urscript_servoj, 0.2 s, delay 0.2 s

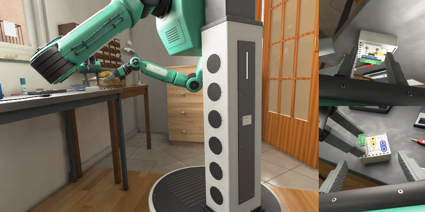R joints 32 -11 -55 87 -145 51 -16, 528 321 818, 23 87 -44, 97 -26 1, 88. L joints -7 52 8 127 52 -78 10, 521 392 811, 52 -14 -84, 26 97 -1, 46. Torso joints 549. Camera -562 540 806, 88 -46 -15, -47 -88 -5
servoj([0.5591, -0.1980, -0.9633, 1.5262, -2.5289, 0.8869, -0.2775]) # right
rq_move(51) # right
servoj([-0.1146, 0.9006, 0.1460, 2.2162, 0.9103, -1.3552, 0.1781]) # left
rq_move(147) # left
set_torso([0.549])

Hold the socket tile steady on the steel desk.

servoj([0.6078, -0.2333, -1.0238, 1.3541, -2.4867, 0.7550, -0.2890]) # right
rq_move(72) # right
servoj([-0.1197, 0.8998, 0.1505, 2.2176, 0.9086, -1.3517, 0.1782]) # left
